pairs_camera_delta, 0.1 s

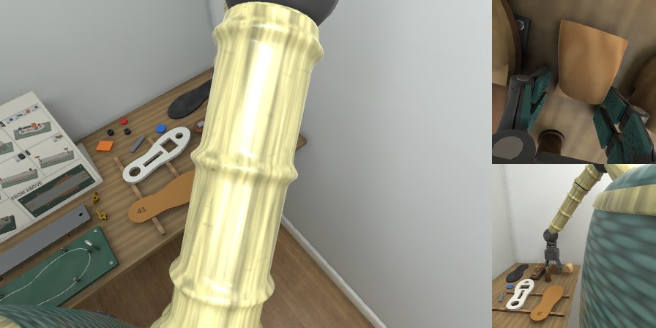R -30 -99 943, 6 56 83, 61 63 -47, 64. Base. Camera 755, -7 -54 -84

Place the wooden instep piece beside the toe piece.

position x=+0 y=+0 z=+0 rotation rx=+0.1 ry=+0.0 rz=+0.0 grip=-30 | base forward=+0 left=+0 turn_left=+0.0
